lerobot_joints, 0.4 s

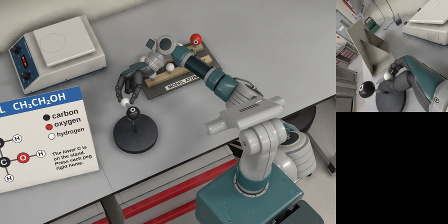R joints 56 21 -38 52 103 -81 8, 619 -18 104, -60 70 -39, 80 56 -24, 19, tips 15 30 124, 24 66 126, 6 61 126, -10 43 57, -22 42 51. Torso joints 742. Camera -275 477 1528, 45 -33 -83, -61 -79 -1
{"j1.pos": 56.1, "j2.pos": 21.1, "j3.pos": -37.7, "j4.pos": 51.8, "j5.pos": 103.4, "j6.pos": -81.0, "j7.pos": 8.0, "grip.pos": 20, "thumb_x.pos": 15.3, "thumb_y.pos": 29.5, "thumb_z.pos": 124.5, "index_x.pos": 24.2, "index_y.pos": 66.3, "index_z.pos": 125.6, "middle_x.pos": 5.9, "middle_y.pos": 61.1, "middle_z.pos": 125.7, "ring_x.pos": -10.0, "ring_y.pos": 42.9, "ring_z.pos": 56.8, "little_x.pos": -21.7, "little_y.pos": 41.6, "little_z.pos": 51.4, "t1.pos": 741.7}

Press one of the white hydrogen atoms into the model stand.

{"j1.pos": 54.0, "j2.pos": 22.8, "j3.pos": -37.2, "j4.pos": 57.5, "j5.pos": 103.4, "j6.pos": -80.1, "j7.pos": 11.0, "grip.pos": 4, "thumb_x.pos": 17.3, "thumb_y.pos": 50.3, "thumb_z.pos": 117.5, "index_x.pos": 21.9, "index_y.pos": 54.3, "index_z.pos": 122.6, "middle_x.pos": 6.0, "middle_y.pos": 52.1, "middle_z.pos": 121.7, "ring_x.pos": -10.1, "ring_y.pos": 43.2, "ring_z.pos": 56.5, "little_x.pos": -21.3, "little_y.pos": 41.8, "little_z.pos": 51.1, "t1.pos": 741.7}
